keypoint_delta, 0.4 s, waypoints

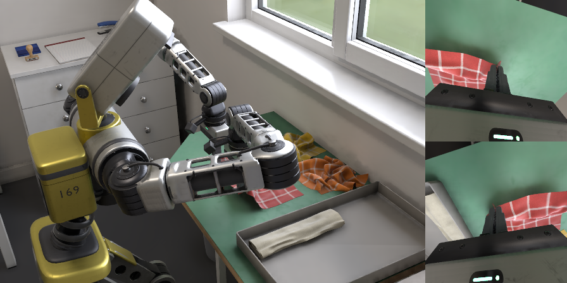R 39 796 1125, -1 100 0, -43 0 90, 2. L -29 797 1271, 0 100 0, -43 0 90, 3. Base. Camera 875, -3 50 86, 100 5 0

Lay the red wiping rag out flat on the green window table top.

R466528484498499504502499496 L466528484499500504503500496 B500500500
